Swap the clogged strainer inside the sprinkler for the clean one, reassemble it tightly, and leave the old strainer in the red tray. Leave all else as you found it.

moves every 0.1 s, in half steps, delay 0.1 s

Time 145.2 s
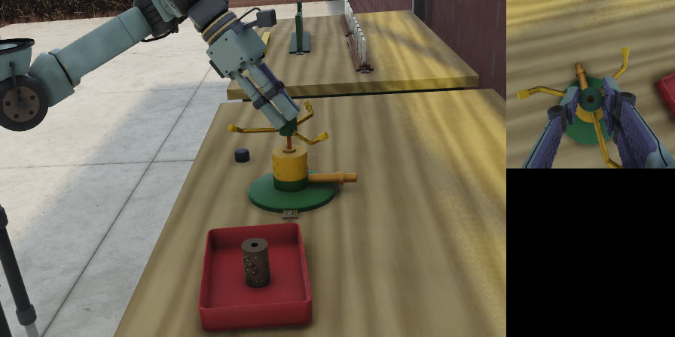C524 R507573463557579479465500407028e446543560

R498524500
R498520500
R500516500
R500508500
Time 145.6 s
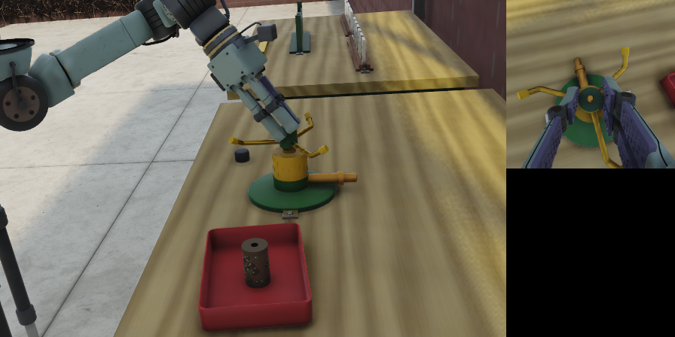C524 R507578463557579479465500406028e446545561

hold
hold
R500500500500500500517
hold
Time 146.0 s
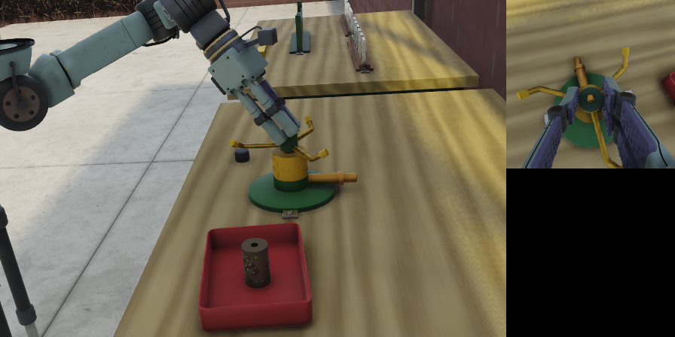C524 R507579463557579478465500407028e446546561

hold
hold
hold
hold
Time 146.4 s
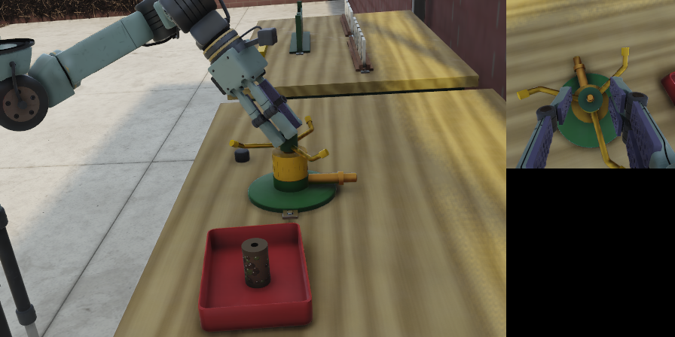C524 R507579463557579478464500407046e446546561

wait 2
R500488500
R500472500
R498454502500498502500
R497444507501494504500
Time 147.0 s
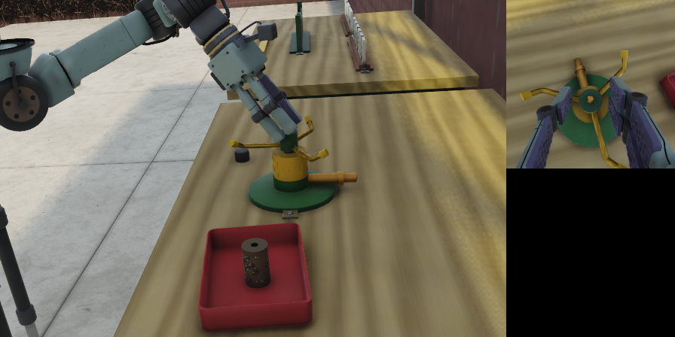C524 R507576463557579478465500406046e446545561

R487450523502486512500
R476466542504480518504e496488499
R468480560503476522500e492500512
R464494571503474524500
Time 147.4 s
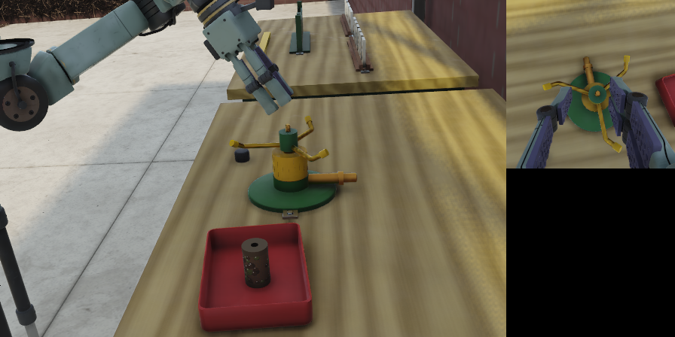C524 R504566468552584485474499404046e445540560

R459500578503474524500
R457502579503474526500
R459504576503472526500
R460510572503472526500
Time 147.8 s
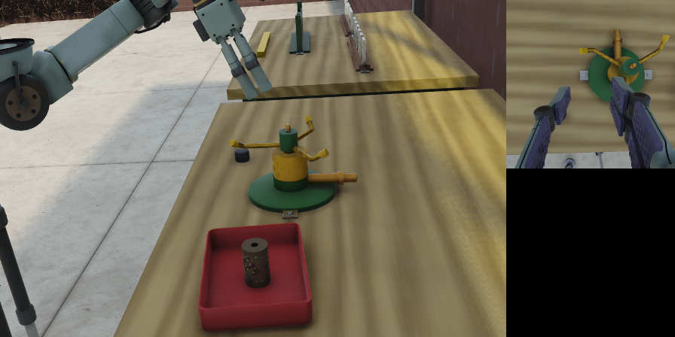C524 R495565484538592495493497400050e439538566

R466526562501474524500
R473546549499474525500e490522522
R481566535499472525500e501532516
R486576521497474525500
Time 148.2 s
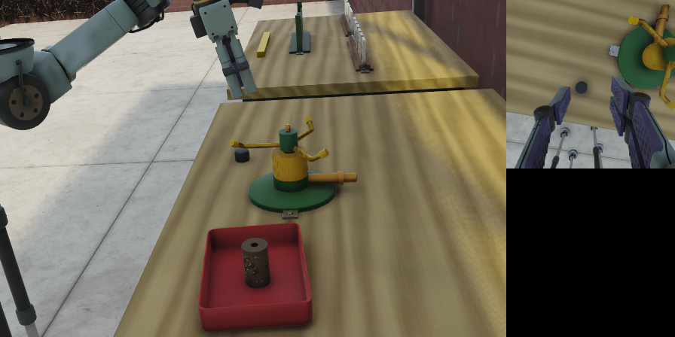C524 R488570497521598501513498401050e435540572

R491580514497476523500
R493578508496478519500
R497558503497484513500
R498536502498490509500
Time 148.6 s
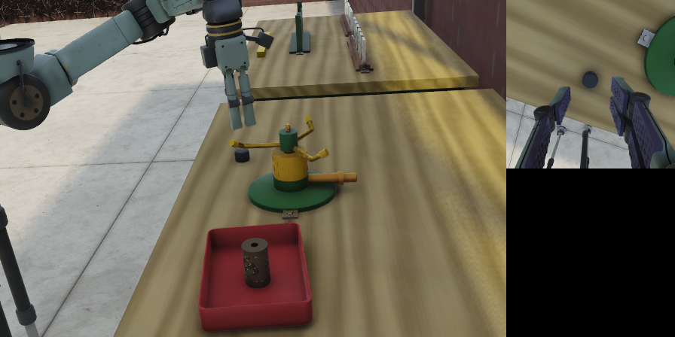C524 R486587501504600501532499405050e436548574

R500518500
hold
R500500500500500500500
hold
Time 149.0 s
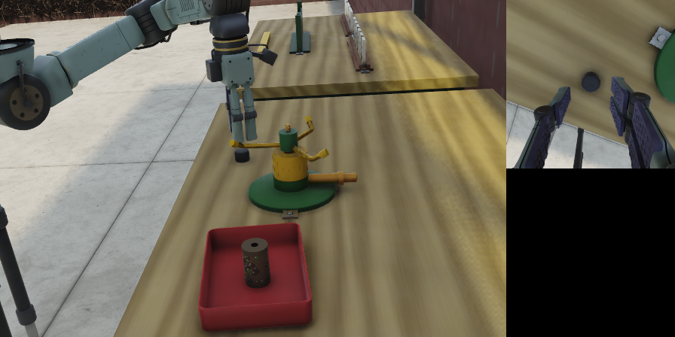C524 R485592501500600500536500407050e437550575

hold
R500510500
R502524500500500500490
R502540500
R502548498
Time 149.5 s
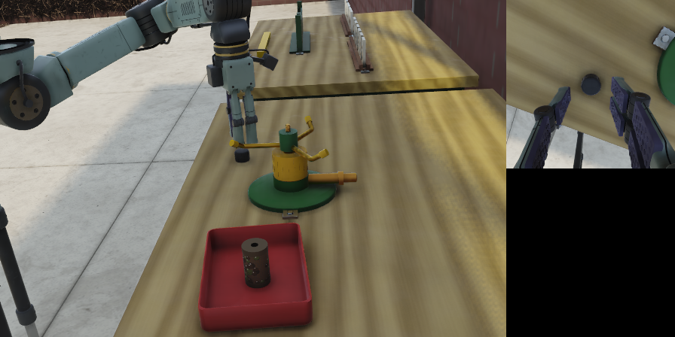C524 R486596501500600500536500407048e437551575

R500542500
R500530500
R500516500
hold
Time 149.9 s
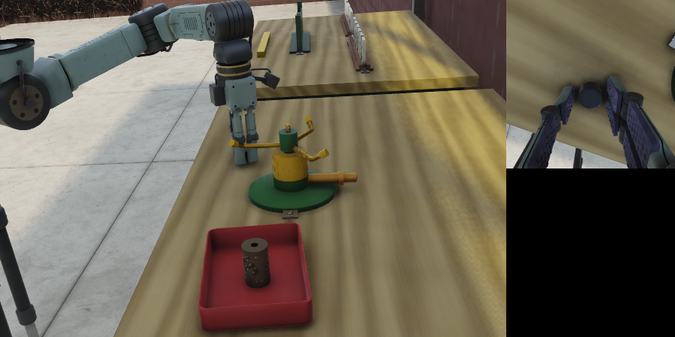C524 R486604501500600500536500407040e437555576

hold
R500500500500500500476
R500500500
hold
hold
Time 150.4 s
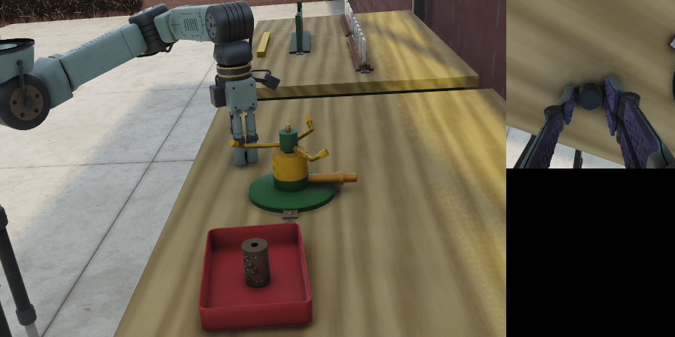C524 R486604501500600500536500407031e437556576

hold
hold
hold
hold
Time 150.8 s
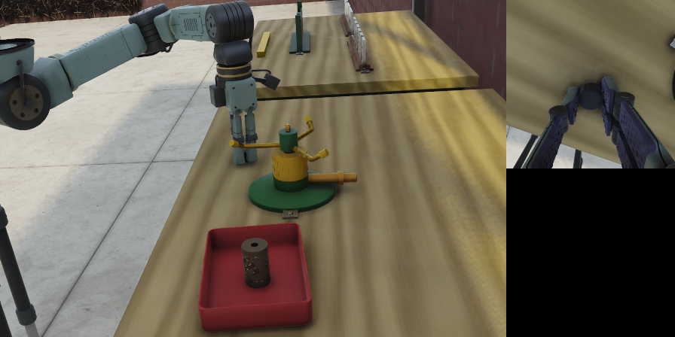C524 R486604501500600500536500407026e437556576

hold
hold
R500484500
R500466500500498500500
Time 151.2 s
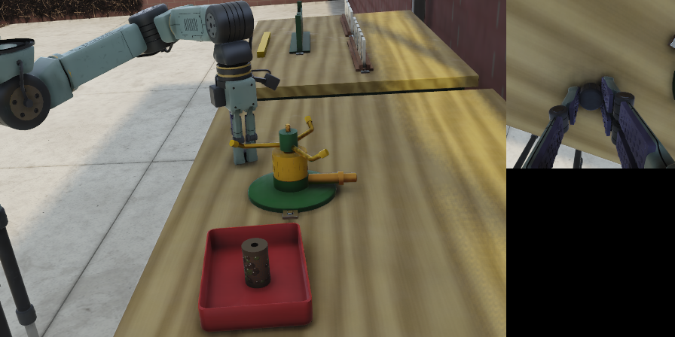C524 R486604501500600500536500407026e437556576

R500440500500490500500e500474492
R502416498500480500500e499462488
R503398493500470500500
R506392489500466500500
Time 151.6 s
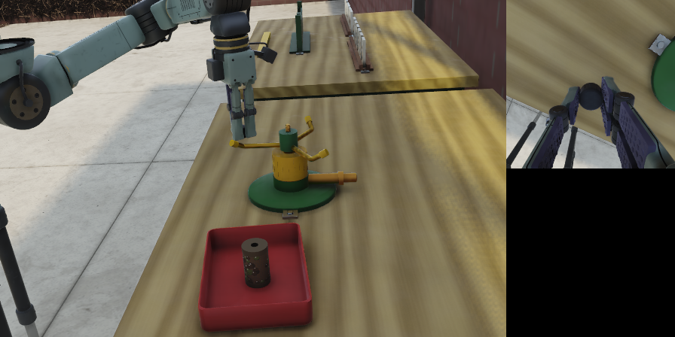C524 R486589500500600500546499411026e437550574

R514402479502464500500
R520418467502462502500
R527448453500464500500
R533478442500468500500
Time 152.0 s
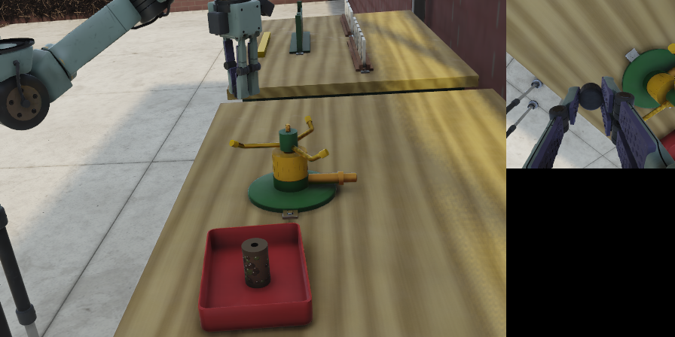C524 R489569495500600500569500427026e438536566

R542494428500466500500
R547500421500464498500
R549502414500462498500e539496416
R548504418500462498500
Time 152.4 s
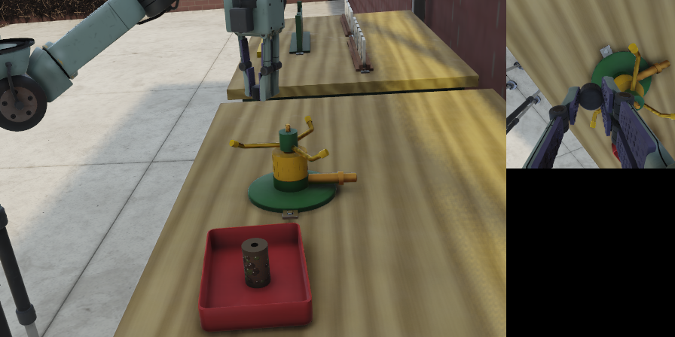C524 R498567479499600500585501448026e445530550

R543512425500464498500
R534518440500468498500
R523522462500476498500
R511524483500486498500
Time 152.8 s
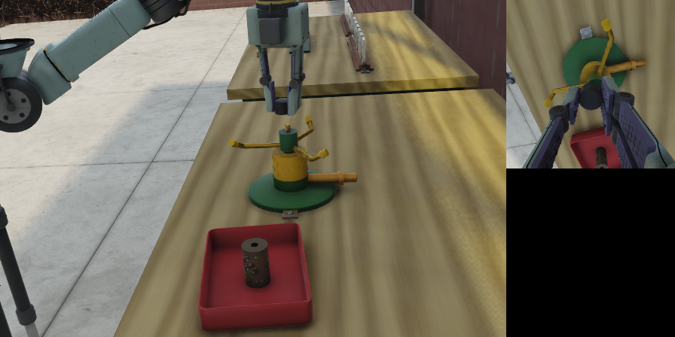C524 R507570464499600500596501472026e452531533

R503516497
hold
R500500500
hold
hold
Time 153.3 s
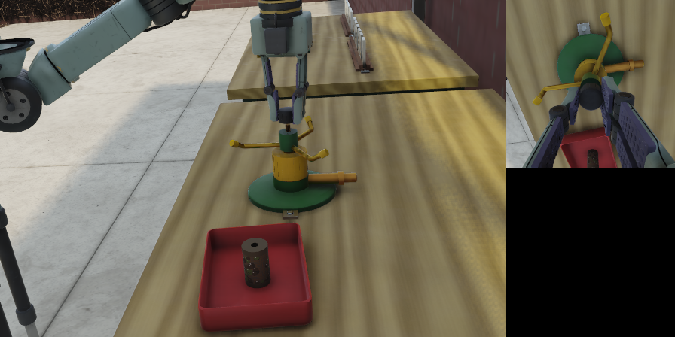C524 R508572463500600500597500476026e453532531

R500504500
R500508500
R500510500
R500510500500498500500
R500510502
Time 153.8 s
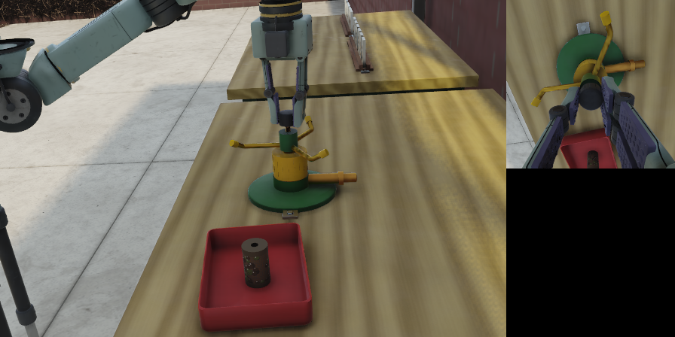C524 R508574463500600500597500476026e453533532

R500510502
R500506500
hold
hold
R500504500500546500500
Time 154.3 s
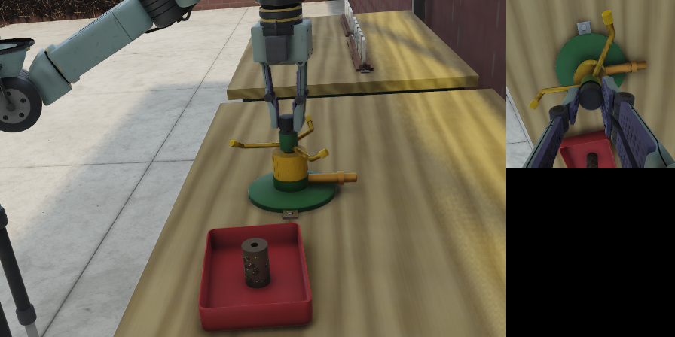C524 R508575463500600500597500476026e454533532

R500504500500590500500
R502504500500604500500
R502504500500608500500
R502504500500606500500
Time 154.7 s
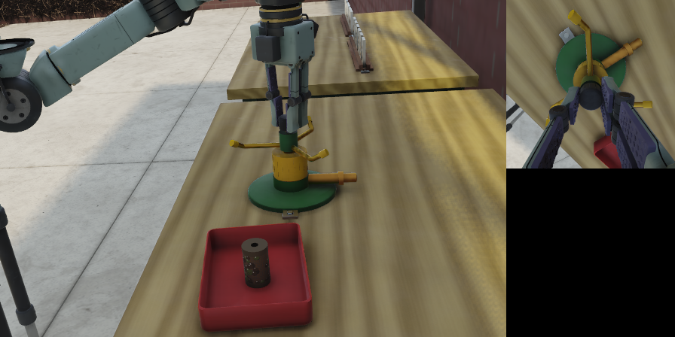C524 R508575463500600500572500430026e455536532

R502504500500606500500
R502504500500610500500
R502504500500608500500
R502504500500606500500
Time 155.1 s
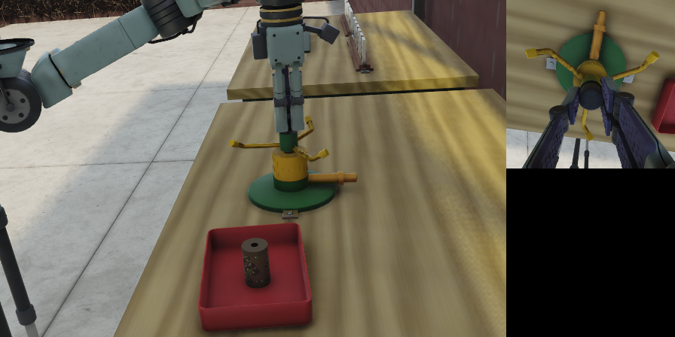C524 R508575463500600500500500400026e456540532

R502504500500608500500
R500504500500610500500
R500504500500610500500
R500504500500606500500e502500500
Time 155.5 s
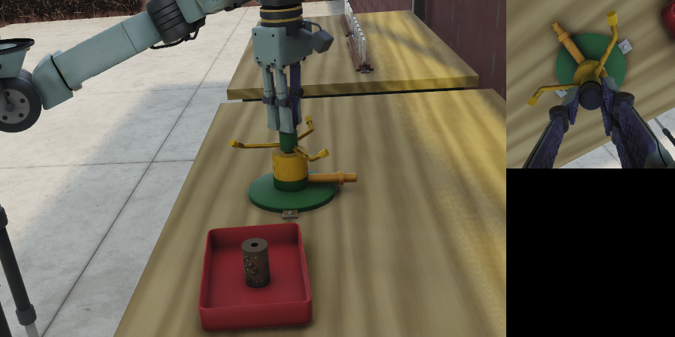C524 R508575462500600500428500431026e458543532

R500504500500606500500
R500504500500606500500
R500504500500606500500
R500504500500606500500e498492500
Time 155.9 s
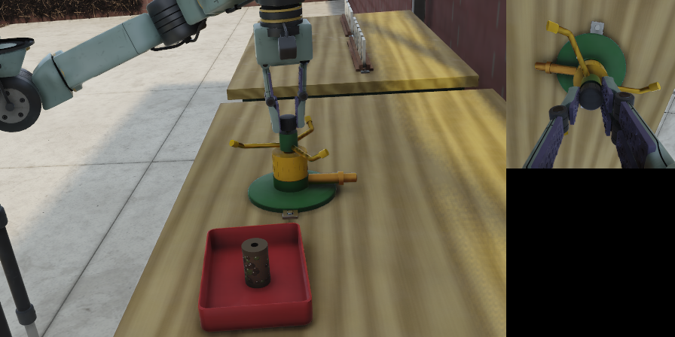C524 R508575462500600500400500504026e458544532

R500504500500608500500
R500504500500606500500
R500504500500608500500
R500504500500608500500e498496500
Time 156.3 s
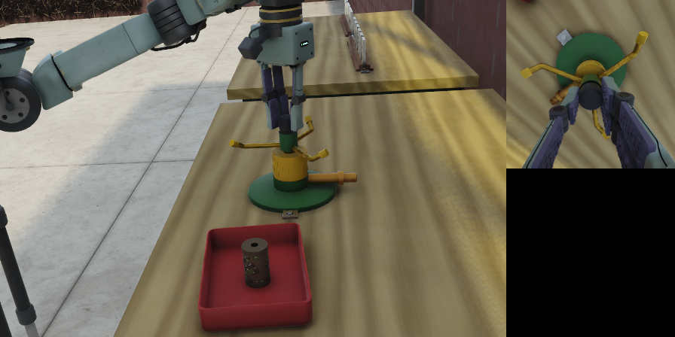C524 R508575462500600500433500575026e458544532

R500504500500606500500e495488503
R500504500500606500500
R500504500500604500500
R500504500500604500500
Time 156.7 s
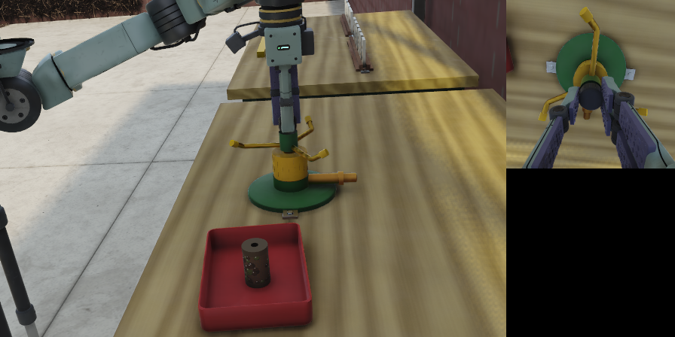C524 R508575462500600500509500600026e458543532

R500504500500600500500
R500504500500562500500
hold
hold
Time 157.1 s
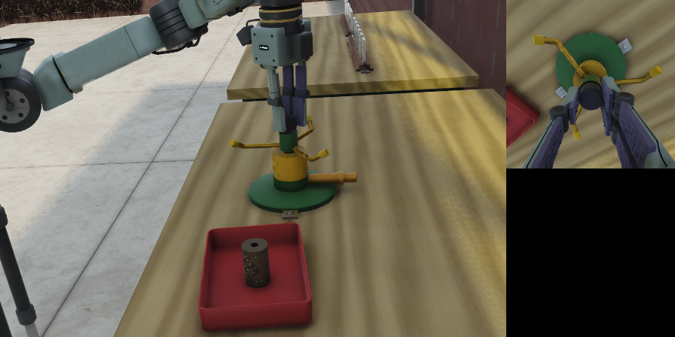C524 R508575463500600500568500573026e459546532

hold
R500504500500500500510
hold
hold
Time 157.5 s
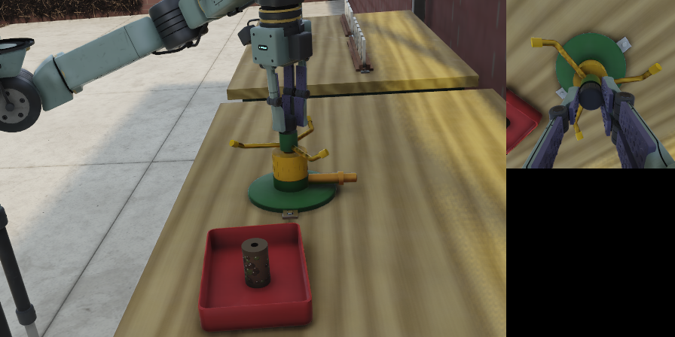C524 R508576462500600500569500572028e459546532

hold
R500498500500474500500
R500500500500430500500
R500500500500402500500
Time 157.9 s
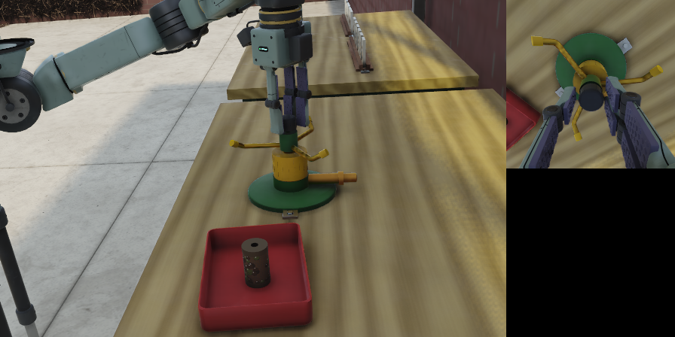C524 R508576462500600500563500577036e459546532

R500498500500392500500
R500498500500392500500
R500500500500390500500
R500500500500390500500
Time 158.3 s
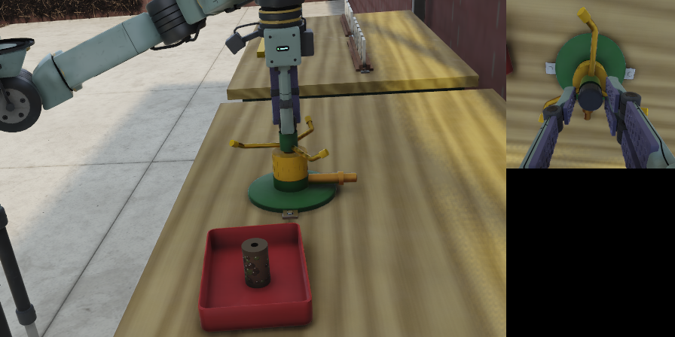C524 R508576463500600500491500600036e458543532

R500500500500390500500
R500500500500392500500
R500500500500390500500
R500498500500392500500
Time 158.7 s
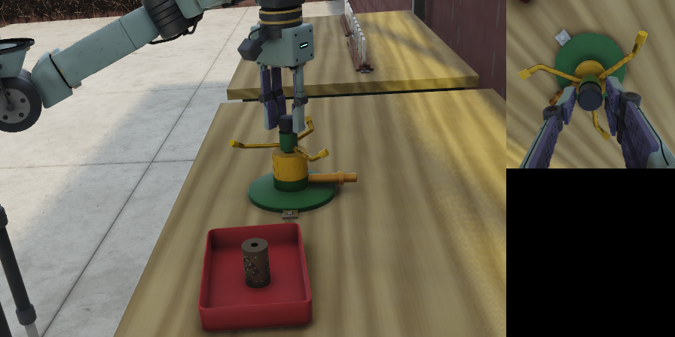C524 R508576463500600500420500560036e456539533

R502500500500394500500
R500500500500392500500
R500500500500392500500
R500498500500390498500
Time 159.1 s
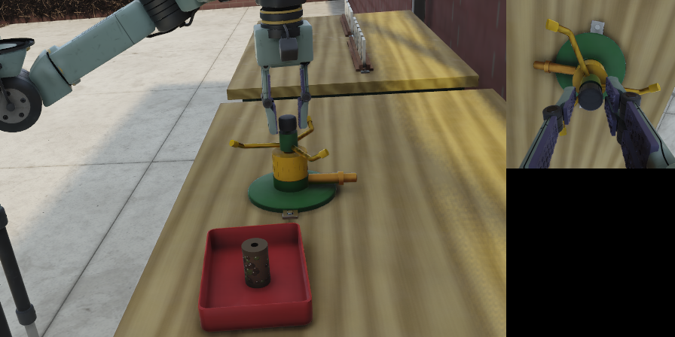C524 R508576463500600500402500482036e455535532

R500500502500392500500e498498502
R500500500500392500500
R502500500500390500500e502506500
R500498500500390500500
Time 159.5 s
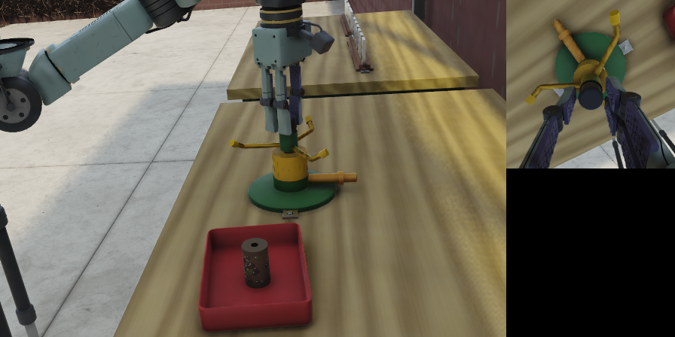C524 R508576463500600500446500416036e453533532

R500500500500390500500e498496500
R500500500500388500500e502504502
R500500500500392500500
R500500500500392500500e500500500
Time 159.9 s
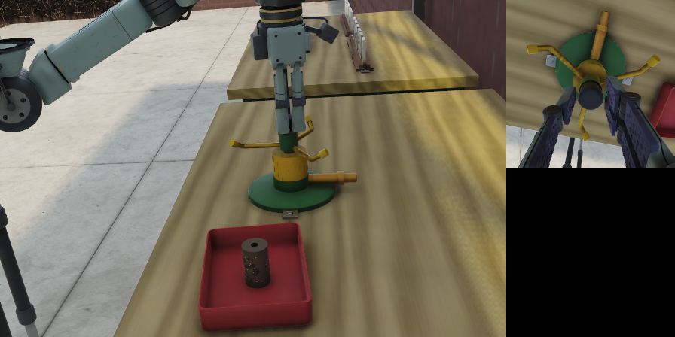C524 R508575462500600500526500404036e454533532

R500498500500392500500e504506499
R500502500500390500500
R500500500500388500500e498494498
R500498500500390500500e502504500
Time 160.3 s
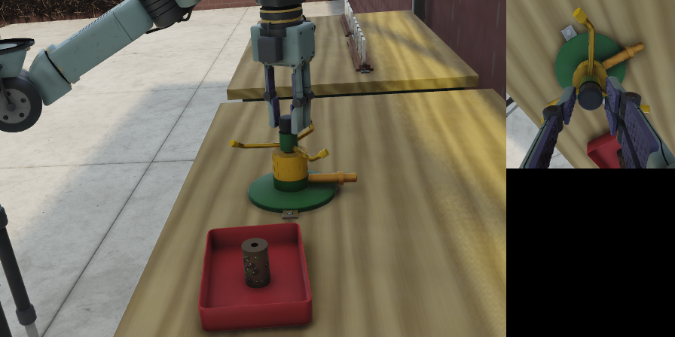C524 R508576462500600500589500454036e453533532

R500500500500390500500
R500500500500414500500
R500498500500458500500
hold
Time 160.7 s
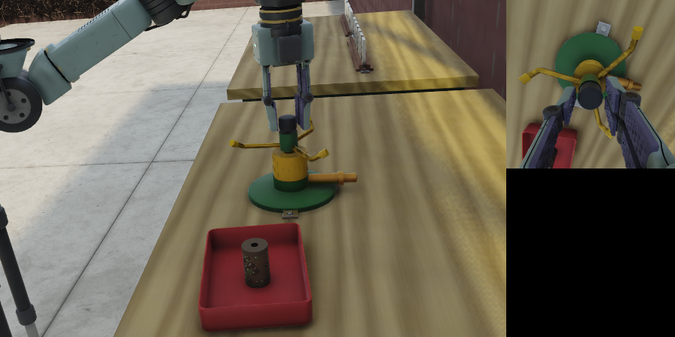C524 R508575462500600500596500527036e453532532

hold
R500500500500500500480
hold
hold
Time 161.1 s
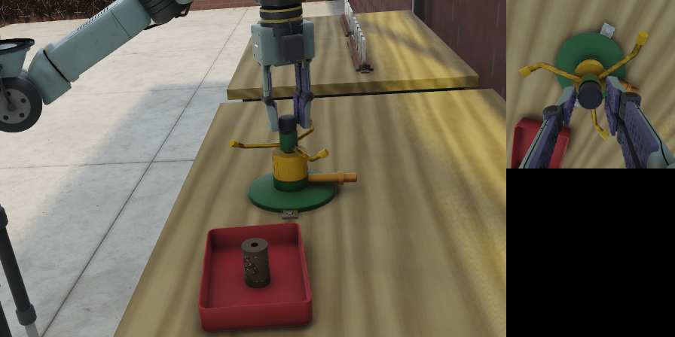C524 R508575462500600500595500532036e453531532

hold
hold
hold
hold
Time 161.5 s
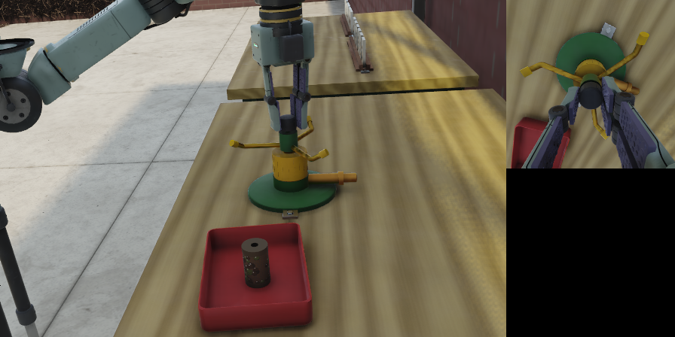C524 R508575462500600500595500532026e453531532

hold
R500500502500524500500
R500500502500568500500
R500500502500598500500
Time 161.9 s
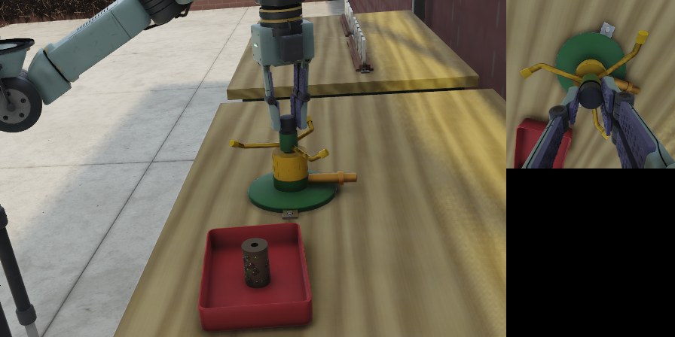C524 R508575462500600500597500525026e453532532

R502500500500610500500
R502500500500610500500
R502500500500608500500
R502500500500608500500
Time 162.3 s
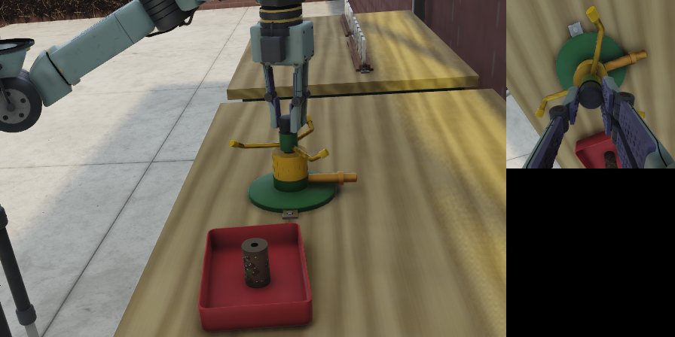C524 R508575462500600500586500449026e455536532

R502500500500610500500
R502500500500608500500
R502500500500610500500e510522498
R502500500500610500500
